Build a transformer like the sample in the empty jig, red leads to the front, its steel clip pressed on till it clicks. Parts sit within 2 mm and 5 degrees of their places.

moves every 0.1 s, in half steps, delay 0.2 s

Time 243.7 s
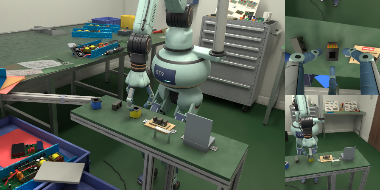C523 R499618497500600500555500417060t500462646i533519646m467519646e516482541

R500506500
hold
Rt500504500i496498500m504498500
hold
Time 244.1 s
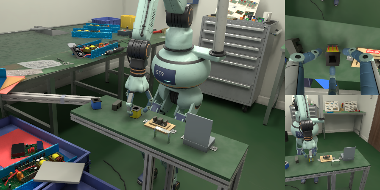C523 R499622498500600500555500417060t500462646i533519646m467519646e515485539

Rt500504500i496498500
Rt500504500i496498500m504498500
Rt500504500i496498500
Rt500504500i496498500m503498500
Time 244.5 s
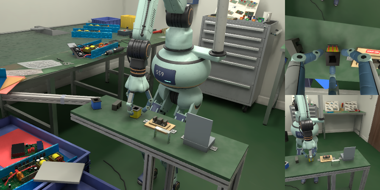C523 R499622498500600500555500417052t500466646i529517646m471517646e515485539

Rt500504500i496498500m503498500
Rt500504500i496498500m503498500
Rt500504500i496498500m503498500
Rt500501500i501500500m503498500
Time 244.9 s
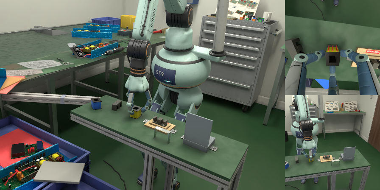C523 R499622498500600500555500417042t500471646i525515646m474515646e515485539

Rt500499500m503498500
Rm504498500
Rt500502500i497498500m501499500
Rt500506499i493496498m505497498
Rt500509497i489494496m508495496
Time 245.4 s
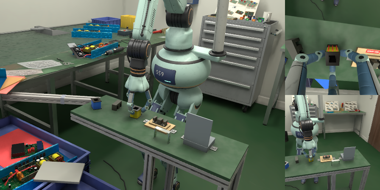C523 R499622497500600500555500417039t500471647i525515647m478513646e515485539

Rt500505498i493496497m505497497
hold
hold
Rm505498499
hold
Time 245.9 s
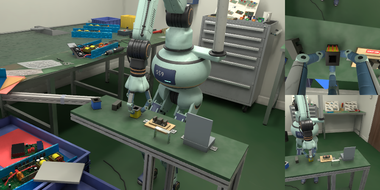C523 R499622498500600500555500417036t500473646i523514646m479512645e515485539

hold
R506482495i494495498m506497498
R515466488500502500500t500505498
R536458474500504500500
R556458458500506500500t500506498i492494497m506497497
R569458447502508500500t500507498i491494496m507496497
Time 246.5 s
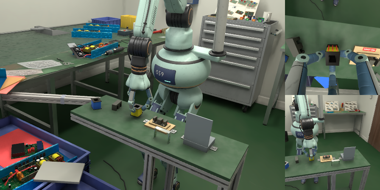C523 R501619496500600500555500416036t500473646i523514646m479512646e516482540

R570466442502510500500
R567478445500508500500m507497497
R560490454500506500500
R539506470500504498500
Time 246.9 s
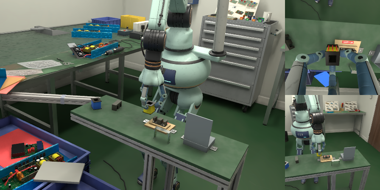C523 R514610486500600501550501413035t500473646i523514646m479512646e525480539

R519516486
R506512495500502500500
hold
hold
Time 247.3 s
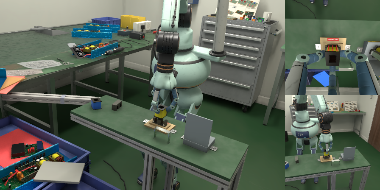C523 R523611478500600501547501412035t500474646i523514646m480512646e530483535

hold
hold
R500506500500502498500
R500512500
R498514500
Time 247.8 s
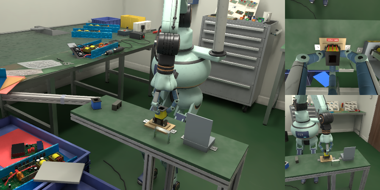C523 R523611478500600501546501411035t500474646i523514646m480512646e530483535

R498514500
hold
R500502500
hold
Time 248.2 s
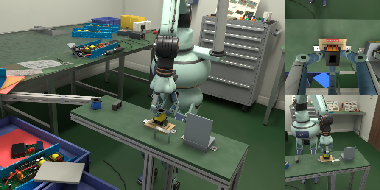C523 R523614478501600501545500411035t500474646i523514646m480512645e530485533

hold
R500508500
R500518500
R500518500
R500512500t500505498i494495497m505497498
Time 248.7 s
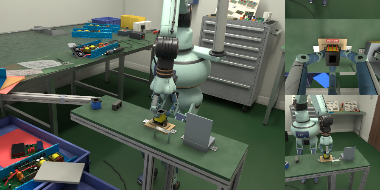C523 R523615478501600501545500411035t500474646i523514646m480512645e529486533

R500506500t500502499i498498499m502499499
Rt500499500i501501500m499501500
Rt500497500i502502500m497502500
Rt500495500i504502500m496503500
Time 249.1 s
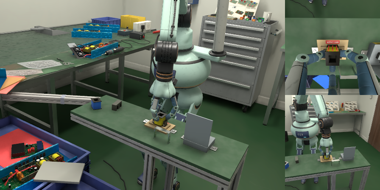C523 R523618478501600501545500411037t500473646i524514646m479512646e529488532

Rt500490500i508504500m491505500
Rt500493500i506503500m492504501
Rm494503501
hold
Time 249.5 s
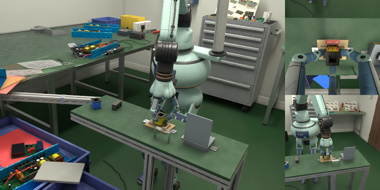C523 R523618478501600501545500411051t500465646i529517646m473516646e529488532

hold
R500480500
R494458505500494500500t500494500i506503500m494504500
R478448518500472500500t500492500i507504500m492504500
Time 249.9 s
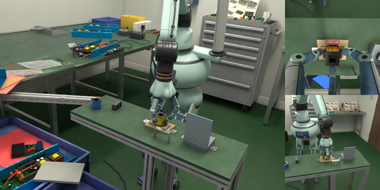C523 R523618478501600501545501411057t500463646i532518646m469518647e529488532

R457454535500448500500
R444476544500434500500
R437496549500424500500
R439510551500422500500
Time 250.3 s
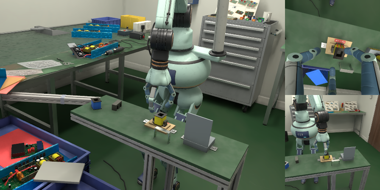C523 R517608483501600500568500427071t500456646i538522646m462522647e527480538

R439514551500422502500
R437514551500422502500
R435514551500420502500
R437514551500420502500
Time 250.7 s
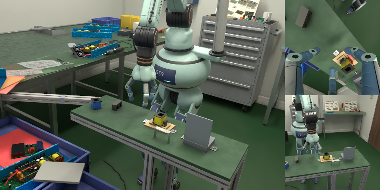C523 R503610495500600500597500477073t500456646i538522646m461522646e520477543

R437514551500422502500
R440518546500426500500
R450520541500436500500
R465520530500456502500
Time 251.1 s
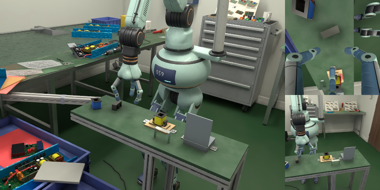C523 R489613506500600500594500535073t500456646i538522646m461522646e512477547

R480518516500474502500
R493512507500488502500
R498504502500496500500
R500500500
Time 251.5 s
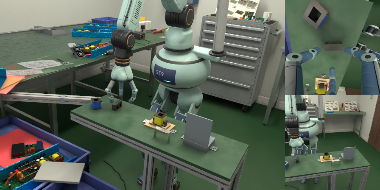C523 R483617511500600500579500561073t500456646i538522646m461522646e507479549

hold
hold
R500514504500498502500
R501530506
R500536504
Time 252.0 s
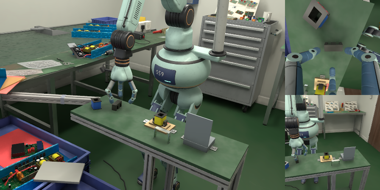C523 R483617511501600500579500561073t500456646i538522646m461522646e506480549

R500534502
R500522502
hold
hold
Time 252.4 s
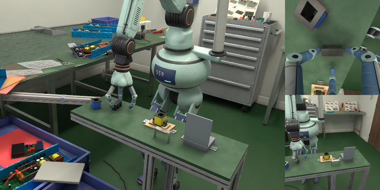C523 R483624512500600500578500562073t500456646i538522646m461522646e504484546

Rt500505500i496497500m504498500
hold
Rm504498500
Rt500504500i496498500m504498500
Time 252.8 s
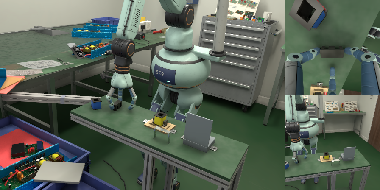C523 R483625512500600500578500562069t500458646i537521646m463521647e504485545

Rt500499500i496498500m504498500
Rt500501500i499499500m502499500
Rt500504499i495497499m505497499
Rt500508499i493495498m507496498
